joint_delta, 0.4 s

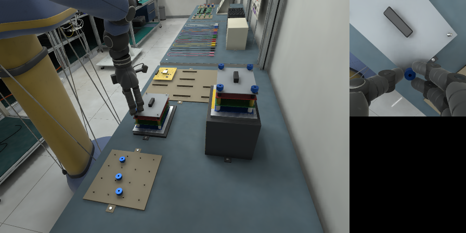R joints 83 71 -119 130 -63 -24 -149, 438 -404 108, 0 0 -100, 40 -91 0, 12, tips 0 -18 176, 15 16 178, -15 17 178. Torso joints 898. Base. Camera 570 -1029 538, 3 78 -62, 99 -10 -7

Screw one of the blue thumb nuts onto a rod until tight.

R506500488500507498287488t500508497i500492498m500493498 B500500500
